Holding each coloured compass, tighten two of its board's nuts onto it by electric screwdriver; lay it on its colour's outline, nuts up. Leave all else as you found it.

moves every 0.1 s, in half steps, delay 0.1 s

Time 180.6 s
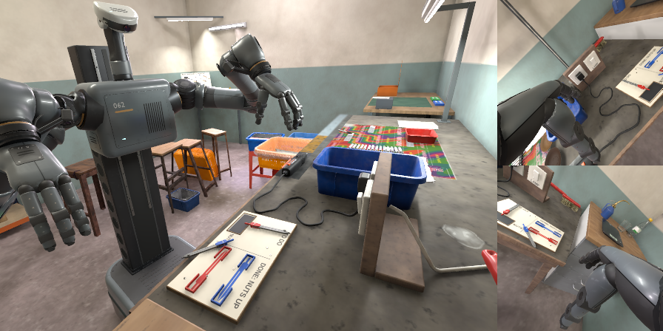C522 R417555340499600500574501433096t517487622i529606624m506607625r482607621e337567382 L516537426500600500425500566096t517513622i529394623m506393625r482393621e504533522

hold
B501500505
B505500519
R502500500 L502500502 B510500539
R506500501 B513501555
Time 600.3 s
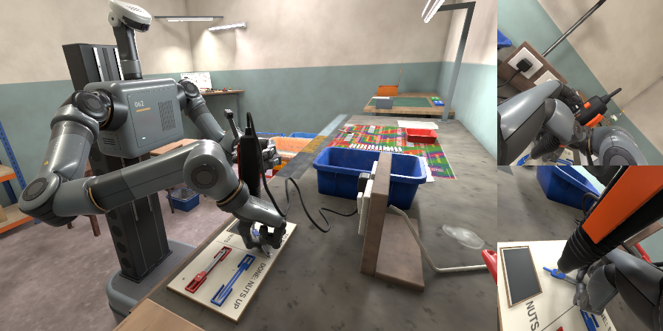C522 R502588356498600499599503511000t517534608i524553609m506545563r487539558e394559365 L498544371470499405405504530037t518480624i526426625m506426624r487463560e469580504

hold
hold
hold
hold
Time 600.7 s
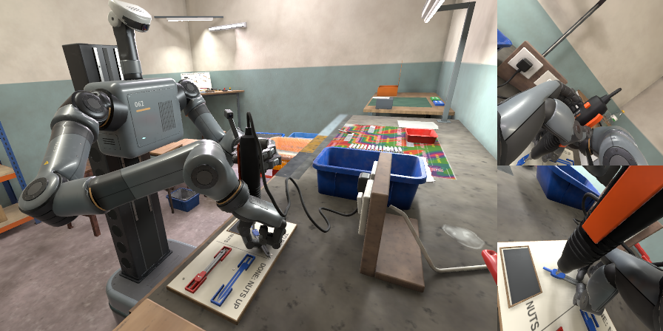C522 R502588356498600499599503511000t517534608i524553609m506545563r487539558e394559365 L498544371470499405405504530037t518480624i526426625m506426624r487463560e469580504

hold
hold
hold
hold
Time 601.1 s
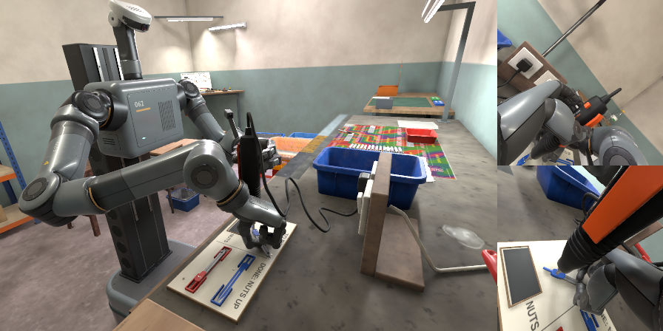C522 R502588356498600499599503511000t517534608i524553609m506545563r487539558e394559365 L498544371470499405405504530037t518480624i526426625m506426624r487463560e469580504

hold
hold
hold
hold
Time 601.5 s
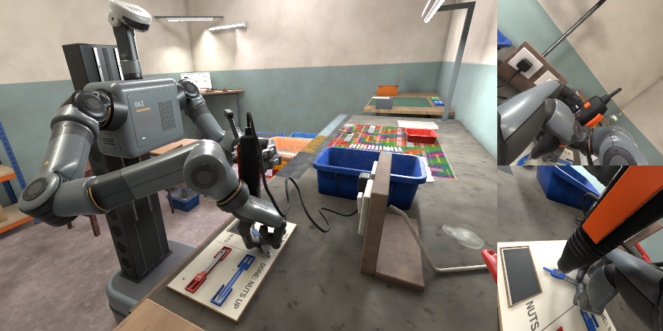C522 R502588356498600499599503511000t517534608i524553609m506545563r487539558e394559365 L498544371470499405405504530037t518480624i526426625m506426624r487463560e469580504

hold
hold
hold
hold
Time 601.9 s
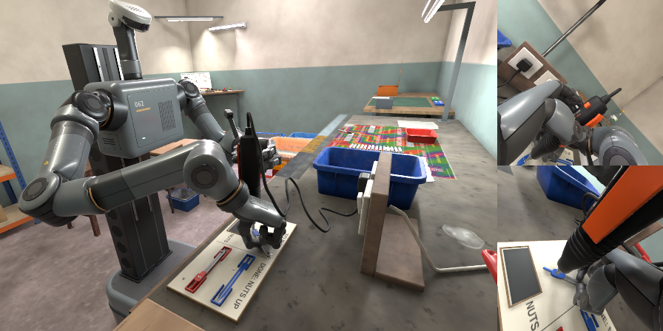C522 R502588356498600499599503511000t517534608i524553609m506545563r487539558e394559365 L498544371470499405405504530037t518480624i526426625m506426624r487463560e469580504

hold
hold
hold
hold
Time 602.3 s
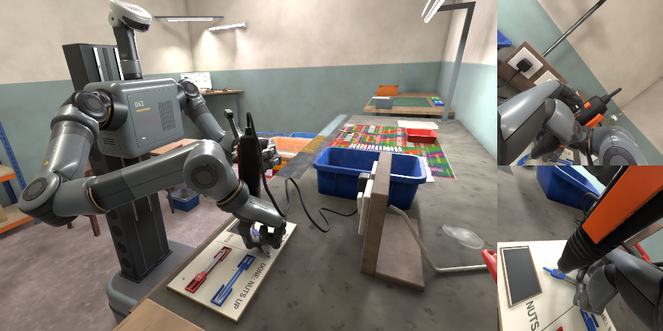C522 R502588356498600499599503511000t517534608i524553609m506545563r487539558e394559365 L498544371470499405405504530037t518480624i526426625m506426624r487463560e469580504

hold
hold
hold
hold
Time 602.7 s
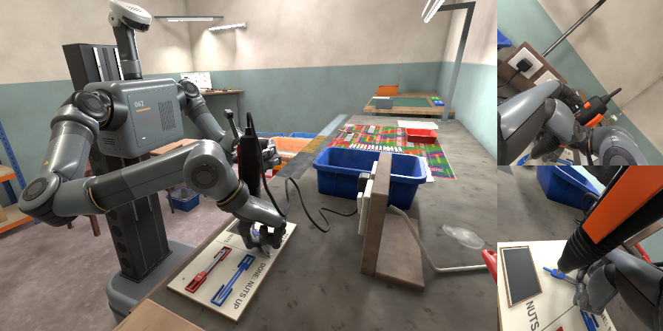C522 R502588356498600499599503511000t517534608i524553609m506545563r487539558e394559365 L498544371470499405405504530037t518480624i526426625m506426624r487463560e469580504

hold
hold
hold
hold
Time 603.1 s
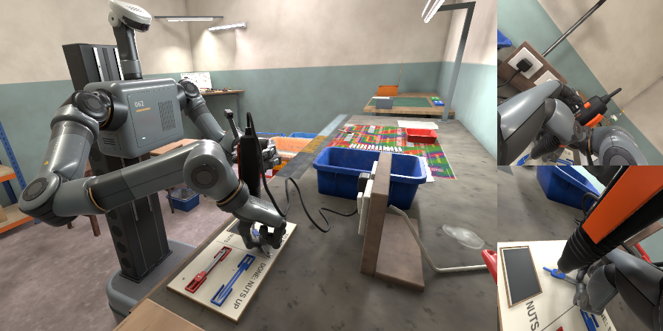C522 R502588356498600499599503511000t517534608i524553609m506545563r487539558e394559365 L498544371470499405405504530037t518480624i526426625m506426624r487463560e469580504

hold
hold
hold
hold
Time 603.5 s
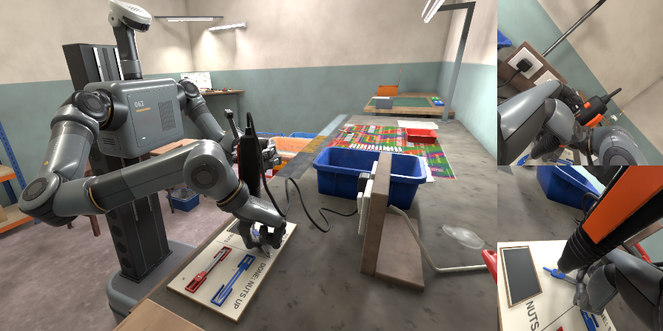C522 R502588356498600499599503511000t517534608i524553609m506545563r487539558e394559365 L498544371470499405405504530037t518480624i526426625m506426624r487463560e469580504

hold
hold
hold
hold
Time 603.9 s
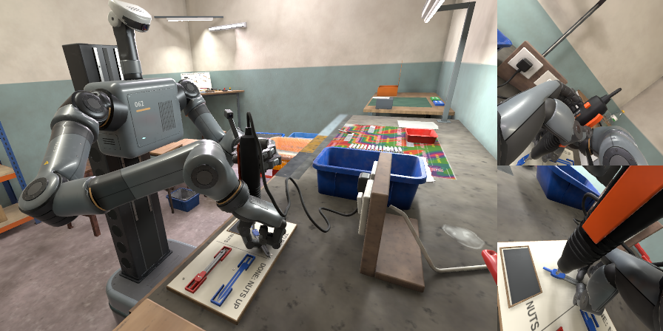C522 R502588356498600499599503511000t517534608i524553609m506545563r487539558e394559365 L498544371470499405405504530037t518480624i526426625m506426624r487463560e469580504

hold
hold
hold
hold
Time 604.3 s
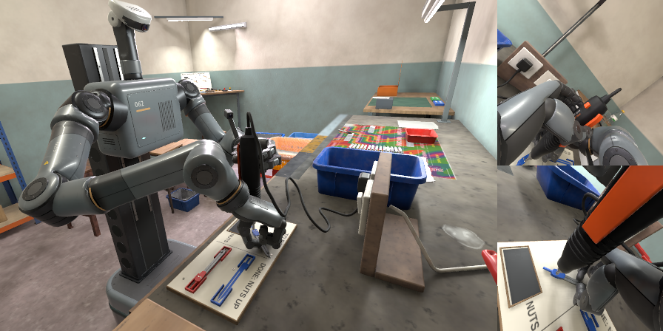C522 R502588356498600499599503511000t517534608i524553609m506545563r487539558e394559365 L498544371470499405405504530037t518480624i526426625m506426624r487463560e469580504

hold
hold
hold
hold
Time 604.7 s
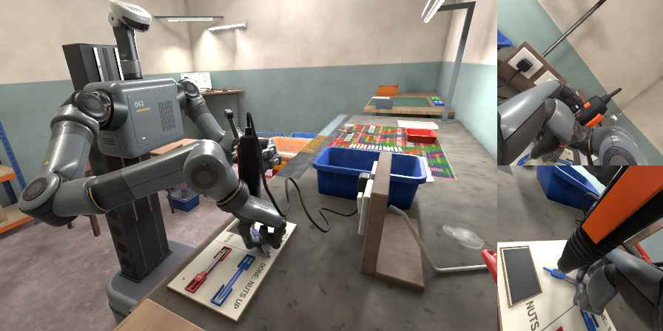C522 R502588356498600499599503511000t517534608i524553609m506545563r487539558e394559365 L498544371470499405405504530037t518480624i526426625m506426624r487463560e469580504

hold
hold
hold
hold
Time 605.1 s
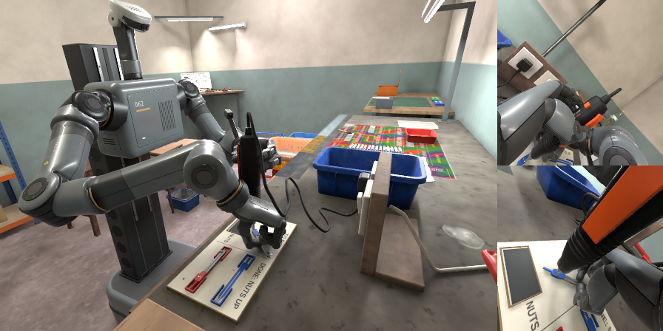C522 R502588356498600499599503511000t517534608i524553609m506545563r487539558e394559365 L498544371470499405405504530037t518480624i526426625m506426624r487463560e469580504

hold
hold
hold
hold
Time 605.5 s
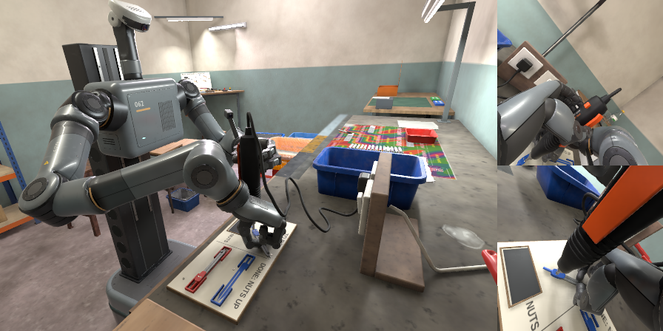C522 R502588356498600499599503511000t517534608i524553609m506545563r487539558e394559365 L498544371470499405405504530037t518480624i526426625m506426624r487463560e469580504

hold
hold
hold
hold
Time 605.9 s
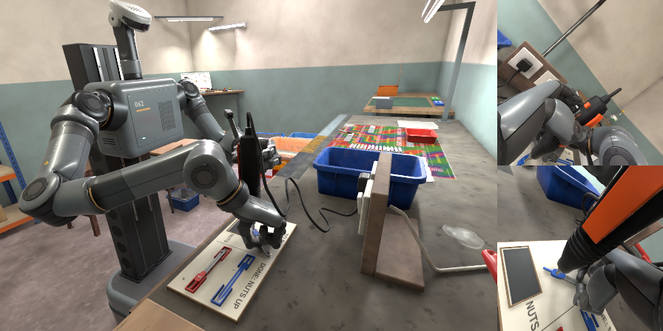C522 R502588356498600499599503511000t517534608i524553609m506545563r487539558e394559365 L498544371470499405405504530037t518480624i526426625m506426624r487463560e469580504

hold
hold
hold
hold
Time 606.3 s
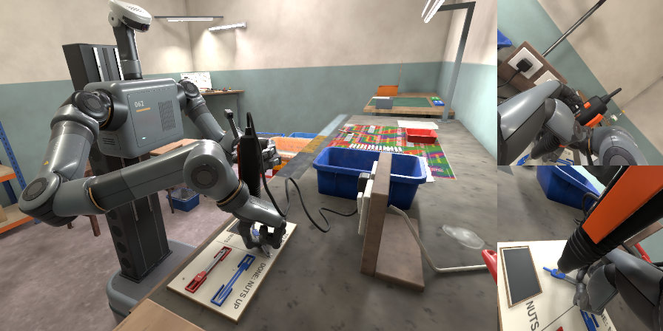C522 R502588356498600499599503511000t517534608i524553609m506545563r487539558e394559365 L498544371470499405405504530037t518480624i526426625m506426624r487463560e469580504

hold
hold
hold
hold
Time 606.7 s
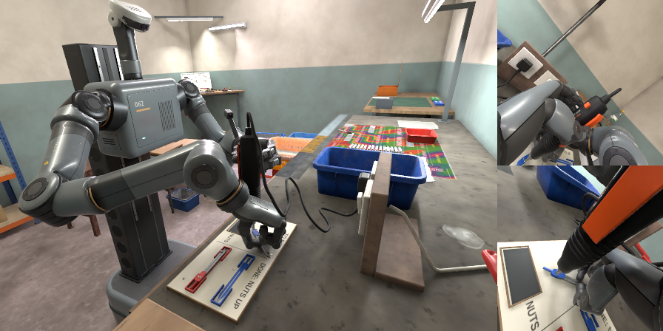C522 R502588356498600499599503511000t517534608i524553609m506545563r487539558e394559365 L498544371470499405405504530037t518480624i526426625m506426624r487463560e469580504

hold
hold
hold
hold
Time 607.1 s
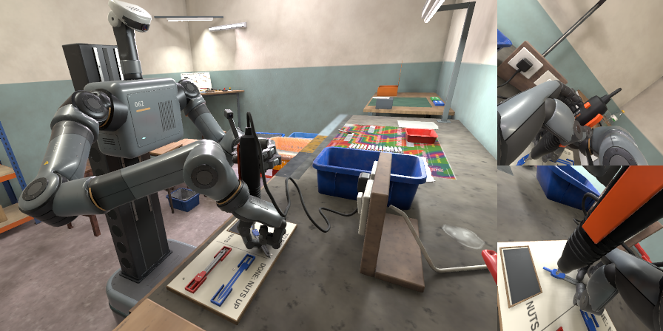C522 R502588356498600499599503511000t517534608i524553609m506545563r487539558e394559365 L498544371470499405405504530037t518480624i526426625m506426624r487463560e469580504

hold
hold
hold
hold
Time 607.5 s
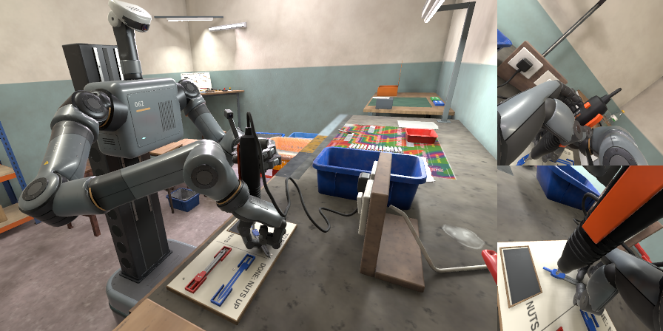C522 R502588356498600499599503511000t517534608i524553609m506545563r487539558e394559365 L498544371470499405405504530037t518480624i526426625m506426624r487463560e469580504

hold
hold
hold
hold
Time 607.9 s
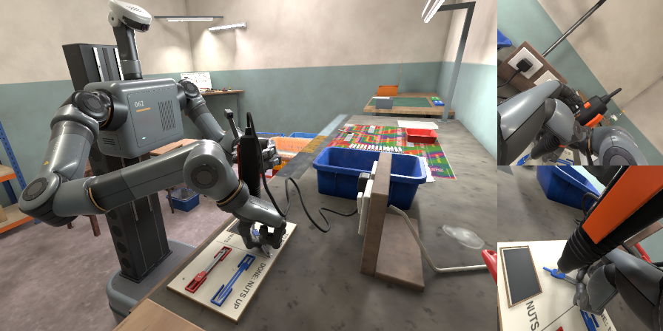C522 R502588356498600499599503511000t517534608i524553609m506545563r487539558e394559365 L498544371470499405405504530037t518480624i526426625m506426624r487463560e469580504

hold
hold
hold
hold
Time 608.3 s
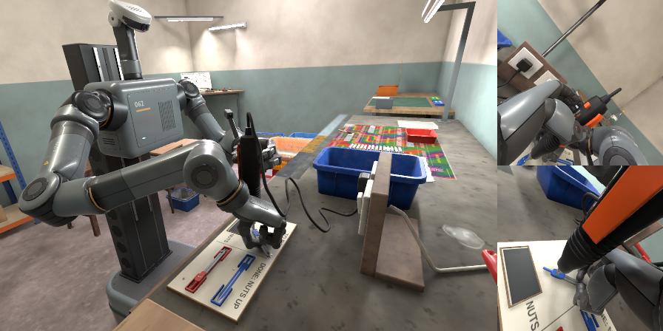C522 R502588356498600499599503511000t517534608i524553609m506545563r487539558e394559365 L498544371470499405405504530037t518480624i526426625m506426624r487463560e469580504

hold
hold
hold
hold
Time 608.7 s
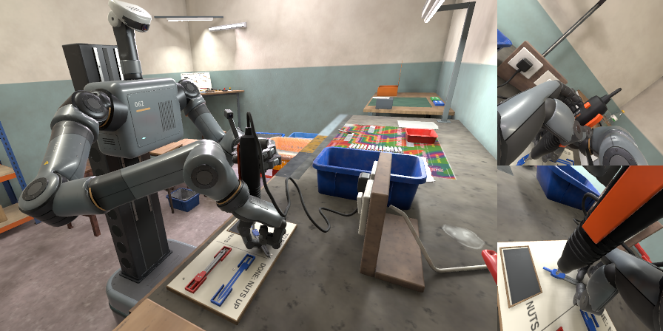C522 R502588356498600499599503511000t517534608i524553609m506545563r487539558e394559365 L498544371470499405405504530037t518480624i526426625m506426624r487463560e469580504

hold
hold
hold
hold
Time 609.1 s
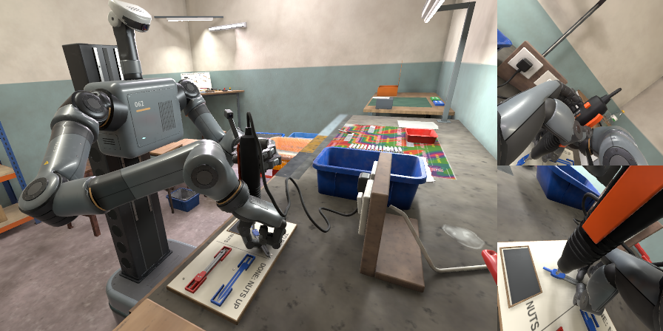C522 R502588356498600499599503511000t517534608i524553609m506545563r487539558e394559365 L498544371470499405405504530037t518480624i526426625m506426624r487463560e469580504

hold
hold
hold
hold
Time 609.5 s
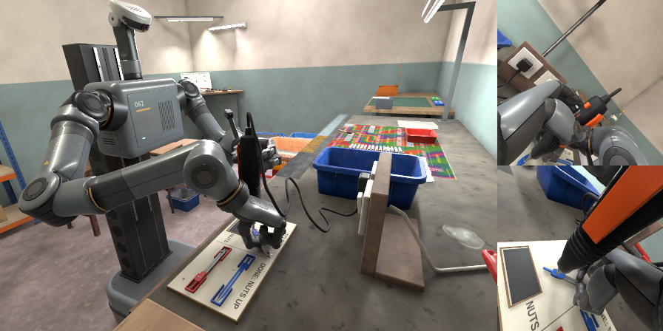C522 R502588356498600499599503511000t517534608i524553609m506545563r487539558e394559365 L498544371470499405405504530037t518480624i526426625m506426624r487463560e469580504

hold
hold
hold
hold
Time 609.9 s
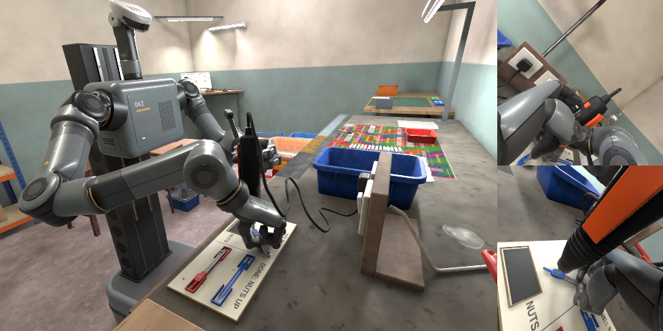C522 R502588356498600499599503511000t517534608i524553609m506545563r487539558e394559365 L498544371470499405405504530037t518480624i526426625m506426624r487463560e469580504

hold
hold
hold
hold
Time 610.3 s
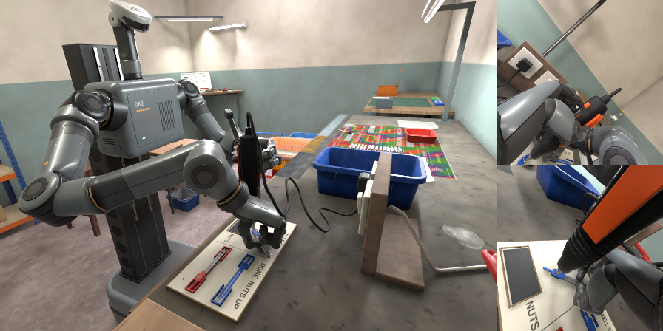C522 R502588356498600499599503511000t517534608i524553609m506545563r487539558e394559365 L498544371470499405405504530037t518480624i526426625m506426624r487463560e469580504

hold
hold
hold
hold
